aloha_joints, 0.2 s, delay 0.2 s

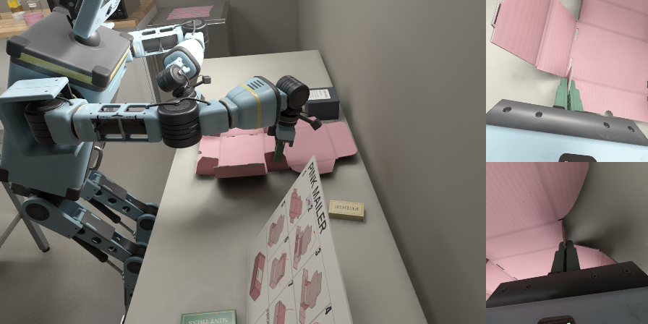R joints 117 16 -91 46 -83 99 -148, 630 -183 893, -22 1 -97, -3 -100 0, 2. L joints 119 22 -100 129 55 -92 108, 432 48 895, 52 -1 -85, -2 -100 0, 2. Torso joints 386. Base. Camera 557 -1116 1537, -3 82 -57, 100 -3 -9
[2.082, 0.386, -1.738, 2.259, 0.954, -1.602, 1.884, 0.02, 2.040, 0.273, -1.585, 0.802, -1.456, 1.727, -2.578, 0.02, 0.386, 0.000, 0.000, 0.000]

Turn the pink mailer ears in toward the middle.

[2.084, 0.405, -1.641, 2.045, 1.289, -1.526, 1.638, 0.03, 2.052, 0.409, -1.582, 1.102, -1.514, 1.610, -2.431, 0.03, 0.384, 0.000, 0.000, 0.000]
